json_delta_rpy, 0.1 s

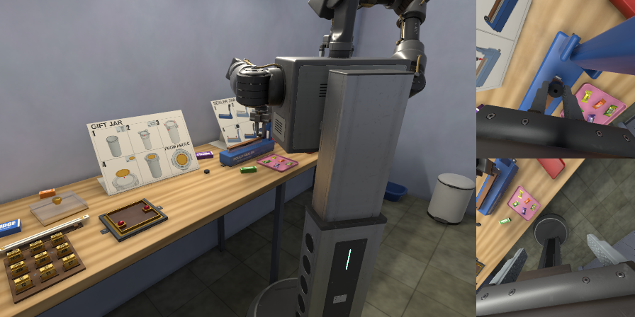R 353 -156 477, 0 0 -100, 0 -100 0, 110. L 623 81 107, 0 0 -100, -63 -78 0, 26. Base. Camera -757 459 563, 91 -17 -39, -18 -98 1

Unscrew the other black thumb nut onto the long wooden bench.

{"left": {"position": {"x": -0.1, "y": 0.0, "z": 0.0}, "rotation": {"roll": 0.2, "pitch": -0.4, "yaw": 8.2}, "grip": 0.37}}
